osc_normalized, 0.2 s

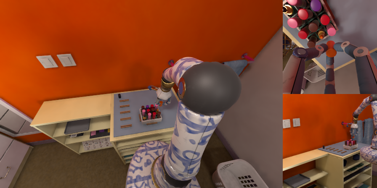R 432 -71 993, 11 0 -99, 48 -88 5, 17, tips 0 -13 147, 15 9 146, -16 9 147. Base. Camera 18 137 1551, 67 -12 -73, -18 -98 0

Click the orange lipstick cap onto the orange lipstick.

[-0.049, 0.076, -0.008, 0.004, 0.001, 0.018, 0.97, 0.000, 0.000, 0.000, 0.000, 0.000, 0.000, 0.000, 0.000, 0.000, 0.000, 0.000, 0.000]
